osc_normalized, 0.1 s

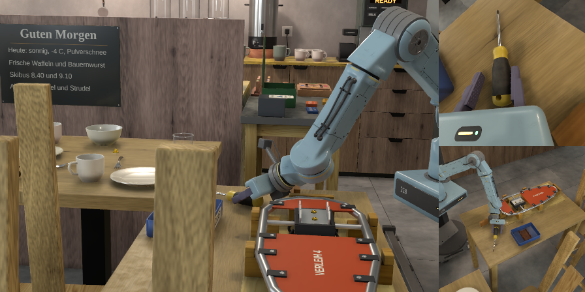R 636 32 14, 49 -67 -56, -80 -59 0, 50. Base. Camera 1077 1417 445, -25 -95 -21, -97 25 2

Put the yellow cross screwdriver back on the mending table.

[-0.031, 0.023, 0.142, 0.000, 0.000, 0.000, -0.38, 0.000, 0.000, 0.000]
